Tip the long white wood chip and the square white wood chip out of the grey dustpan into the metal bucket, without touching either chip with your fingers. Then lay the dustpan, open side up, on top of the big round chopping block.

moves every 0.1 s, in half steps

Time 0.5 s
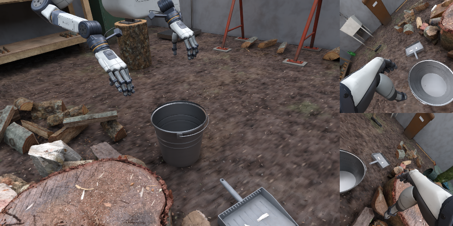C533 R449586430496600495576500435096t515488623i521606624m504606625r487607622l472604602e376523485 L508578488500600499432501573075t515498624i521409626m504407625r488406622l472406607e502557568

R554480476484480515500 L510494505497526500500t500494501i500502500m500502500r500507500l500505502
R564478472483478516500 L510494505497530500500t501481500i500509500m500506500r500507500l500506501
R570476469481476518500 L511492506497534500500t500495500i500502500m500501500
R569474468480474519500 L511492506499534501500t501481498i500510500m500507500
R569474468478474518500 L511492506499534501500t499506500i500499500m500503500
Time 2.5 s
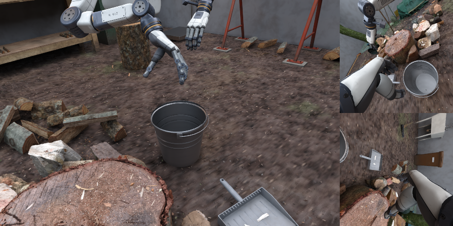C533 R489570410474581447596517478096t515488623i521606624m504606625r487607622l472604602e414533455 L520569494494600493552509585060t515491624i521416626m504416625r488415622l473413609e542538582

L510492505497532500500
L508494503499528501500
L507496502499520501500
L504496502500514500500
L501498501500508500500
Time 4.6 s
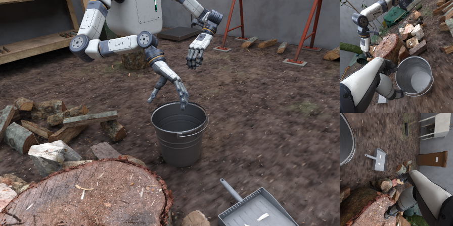C533 R489595410474581447596516478096t515488623i521606624m504606625r487607622l472604602e414556456 L522593495493599493568510572060t515491624i521416626m504416625r488415622l473413609e544559579

R500538500e500538500 L500536500e500538500
R500538500e499538499 L500538500e500540500
R500538500e500540500 L500540500e500540500
R500540500e499540501 L500540500e500540500
R500538500e500540500 L500538500e500538500
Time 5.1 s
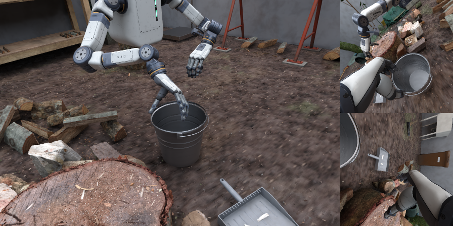C533 R489606410474581447596517478096t515488623i521606624m504606625r487607622l472604602e414567456 L522604495493599493568510572060t515491624i521416626m504416625r488415622l473413609e544569579

R500536500e499538499 L500536500e501538501
R500540500e500540500 L500540500e501540501
R500538500e500540500 L500538500e500540500
R500540500e500540500 L500540500e500540500
R501540501e500540500 L500540500e500540500
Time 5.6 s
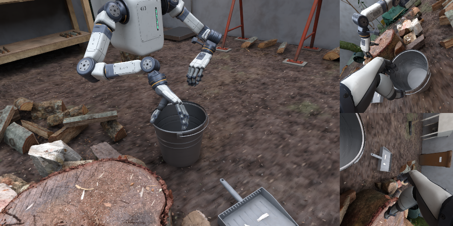C533 R489617410474581447596517478096t515488623i521606624m504606625r487607622l472604602e414578456 L522615495493599493568510572060t515491624i521416626m504416625r488415622l473413609e544580579

R500542500e499540501 L500540500e500540500
R500540500e499540501 L500540500e500540500
R500540500e499540501 L500540500e500540500
R500540500e500540500 L500540500e500540500
R500538500e499538499 L500538500e500538500
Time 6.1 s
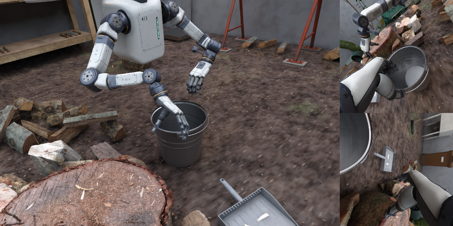C533 R489628410474581447596517478096t515488623i521606624m504606625r487607622l472604602e414589456 L522626495493599493568510572060t515491624i521416626m504416625r488415622l473413609e544591579

R500536500e499538499 L500536500e500538500
R500538500e499540499 L500538500e500540500
R500534500e499540499 L500534500e503540500
R500526500e500534497 L500526500e504534499
R500514500e499522499 L500516500e503522500
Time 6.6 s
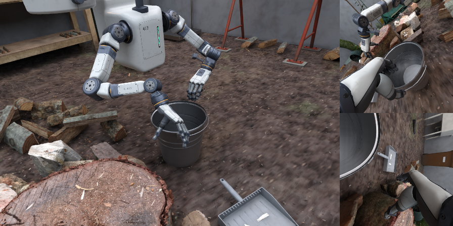C533 R489637410474581447596517478096t515488623i521606624m504606625r487607622l472604602e414599455 L522635495493599493568510572060t515491624i521416626m504416625r488415622l473413609e545602579

R500506500
hold
hold
hold
hold
L501512501
